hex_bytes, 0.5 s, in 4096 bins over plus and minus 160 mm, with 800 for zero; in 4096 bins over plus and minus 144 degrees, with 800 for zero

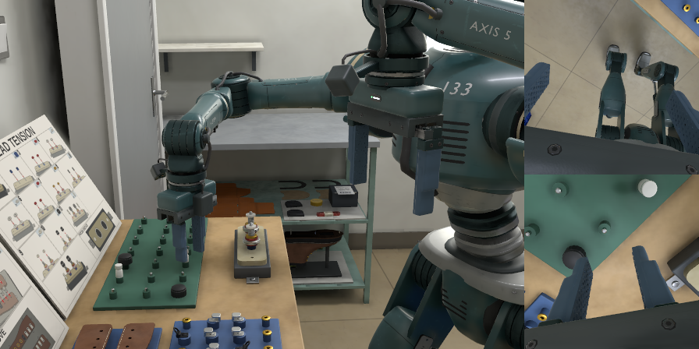R -134 444 977, 0 100 0, 53 0 85, 39. L 144 217 646, 0 100 0, -44 0 90, 110. Base. Camera 518, 0 30 96, 100 1 0

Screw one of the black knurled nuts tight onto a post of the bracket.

79461790A8007FB8B8A54800800800800800800000800800800
